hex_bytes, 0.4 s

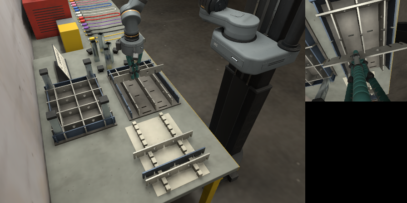R -89 672 882, 0 100 -1, 58 1 82, 11. Base. Camera 783, 0 70 72, 100 0 0

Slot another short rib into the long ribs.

9B2964944800800800FFC800800800
